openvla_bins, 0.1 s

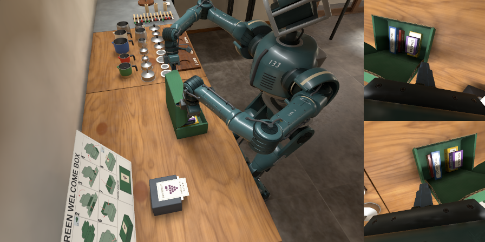R -38 -229 1216, 8 85 53, 23 50 -83, 0. L 33 -27 1026, -4 47 88, 22 87 -45, 0. Base. Camera 1685, -2 -68 -73

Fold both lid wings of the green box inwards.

128 134 123 128 128 128 0 125 123 133 128 128 128 0 128 128 128
